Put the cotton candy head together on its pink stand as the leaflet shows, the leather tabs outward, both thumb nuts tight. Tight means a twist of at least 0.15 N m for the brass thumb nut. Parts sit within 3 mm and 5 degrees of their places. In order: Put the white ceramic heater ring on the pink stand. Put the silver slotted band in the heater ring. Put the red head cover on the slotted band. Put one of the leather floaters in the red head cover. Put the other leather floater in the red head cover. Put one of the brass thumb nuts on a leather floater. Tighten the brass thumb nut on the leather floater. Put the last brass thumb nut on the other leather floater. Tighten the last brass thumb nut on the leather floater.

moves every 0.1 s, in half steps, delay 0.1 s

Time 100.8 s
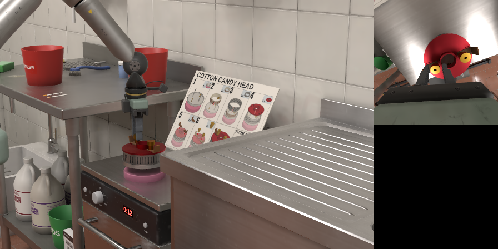C515 R462637720500600500552500415032e402511710

R500500500500382500500
R500500500500382502500
R500500500500384502500e516496464
R500500500502384500500
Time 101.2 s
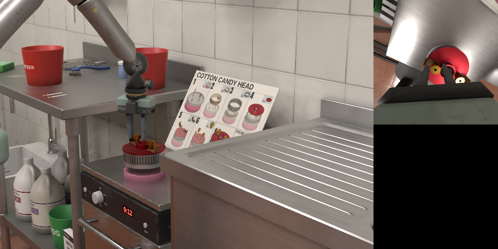C515 R462637719499600500599501488032e407510701

R500500500502382500500
R502500498500384500500
R500500500500384500500
R498500500502384500500
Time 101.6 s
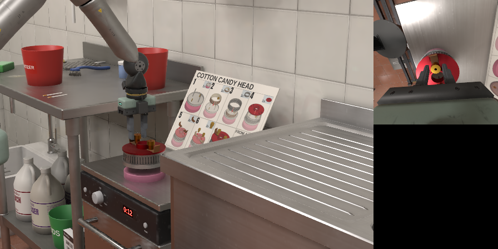C515 R462637720499600500571500570032e411509692

R500500500502382500500e515502466
R500500500500390500500
R500500502500434500500
R500500500500478500500
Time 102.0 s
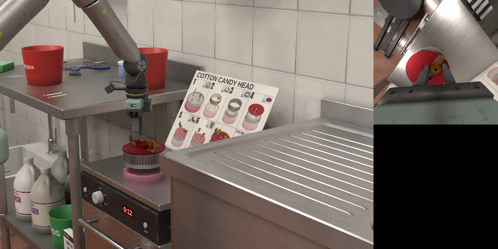C515 R462637720499600500496500600032e414510686

R500500500
hold
R500500500500502500479
hold
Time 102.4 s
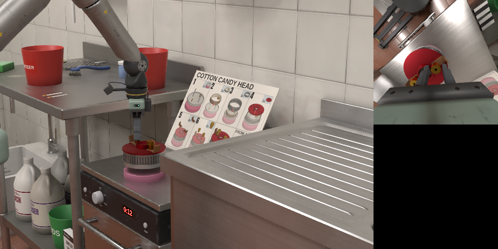C515 R462637720499600500492500600030e414510686

R500500498
hold
R500500498500508500500
R500500498500550500500
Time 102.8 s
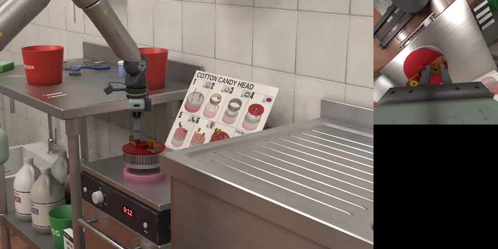C515 R462637720500600500493500600022e413510686

R500500498500594500500
R500500498500614500500
R500500500500618500500
R500500500500618500500
